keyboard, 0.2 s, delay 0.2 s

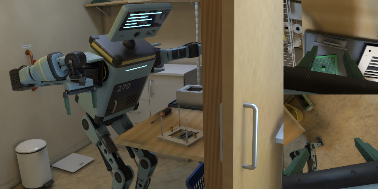R -282 369 1230, 0 100 0, -81 0 -59, 110. L 632 460 2084, -1 100 1, -60 0 -80, 61. Base. Camera 542, -2 26 97, 100 7 0

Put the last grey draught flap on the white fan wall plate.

L> f7
